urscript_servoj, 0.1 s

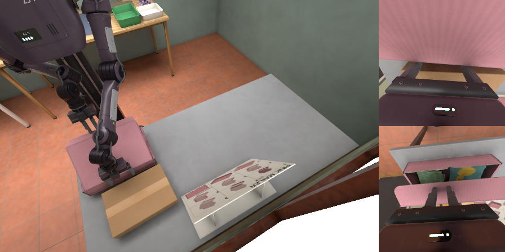R joints -35 -2 -47 116 65 -44 -29, 274 -39 183, 42 -1 -91, 2 100 0, 24. L joints 26 -10 -32 44 -6 -65 37, 523 -9 65, 11 0 -99, 2 100 0, 100. Torso joints 945. Base. Camera 929 186 885, -51 23 -83, 47 88 -4
servoj([-0.6164, -0.0334, -0.8176, 2.0263, 1.1394, -0.7713, -0.4994]) # right
rq_move(199) # right
servoj([0.4577, -0.1693, -0.5509, 0.7604, -0.1052, -1.1425, 0.6497]) # left
rq_move(24) # left
set_torso([0.945])
set_base([0.000, 0.000, 0.0000])

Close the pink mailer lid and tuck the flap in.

servoj([-0.6256, -0.0065, -0.8093, 2.0045, 1.0713, -0.7383, -0.4188]) # right
servoj([0.4589, -0.1697, -0.5505, 0.7583, -0.1054, -1.1421, 0.6495]) # left
